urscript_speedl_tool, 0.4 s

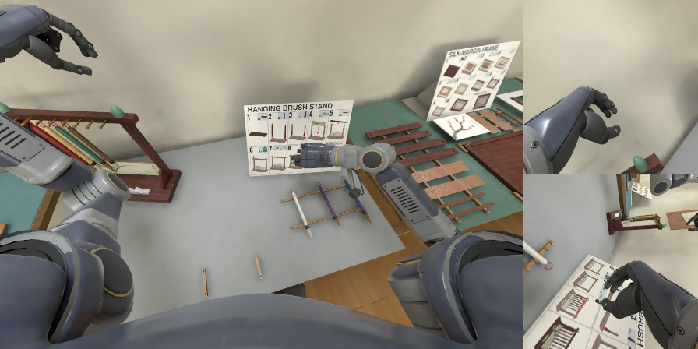R 149 493 382, -9 72 69, -99 -2 -11, 18, tips 15 30 124, 24 64 126, 6 63 125, -10 40 66, -21 39 60. L -378 183 408, 10 83 55, -14 56 -82, 22, tips 15 -28 125, 24 -65 125, 6 -65 126, -10 -40 66, -22 -39 60. Base. Head 0 57. Camera 675, 0 84 54, 100 0 0

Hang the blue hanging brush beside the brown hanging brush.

speedl(in_tool([0.127, -0.197, 0.001, -0.19, 0.64, -0.07]), a=5) # right
rq_move(207) # right
set_thumb([0.000, 0.000, 0.000]) # right
set_index([0.000, 0.000, 0.000]) # right
set_middle([0.000, 0.000, 0.000]) # right
set_ring([0.000, 0.000, 0.000]) # right
set_little([0.000, 0.000, 0.000]) # right
speedl(in_tool([0.001, 0.000, 0.000, 0.00, 0.00, 0.00]), a=5) # left
rq_move(196) # left
set_thumb([0.000, 0.000, 0.000]) # left
set_index([0.000, 0.000, 0.000]) # left
set_middle([0.000, 0.000, 0.000]) # left
set_ring([0.000, 0.000, 0.000]) # left
set_little([0.000, 0.000, 0.000]) # left
set_base([0.000, 0.000, 0.000])
set_head([0.00, 0.00])
